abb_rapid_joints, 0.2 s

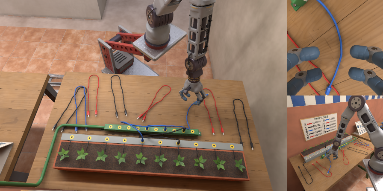R joints 24 28 133 -11 -1 162, 705 -194 86, 31 -13 -94, -95 -12 -30, 40, tips 18 -28 131, 18 28 131, -18 28 131, -18 -28 131. Torso joints 450. Base. Camera 810 -716 939, -33 36 -87, 72 69 1
MoveAbsJ [23.8,28.3,132.6,-11.4,-0.6,162.1], vmax, fine, tool0;
g_MoveTo 40.3;
Set_thumb [18.2,-28.2,130.8];
Set_index [18.4,28.1,131.1];
Set_middle [-18.4,27.6,131.0];
Set_ring [-18.4,-27.8,130.8];
Set_torso [449.7];
Set_base [0.0,0.0,0.0];

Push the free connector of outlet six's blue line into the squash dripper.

MoveAbsJ [22.2,29.2,130.4,-0.8,3.8,154.6], vmax, fine, tool0;
g_MoveTo 39.7;
Set_thumb [18.2,-27.3,131.5];
Set_index [18.4,27.7,131.1];
Set_middle [-18.4,27.6,130.9];
Set_ring [-18.4,-27.6,130.7];
Set_base [0.1,0.0,0.0];
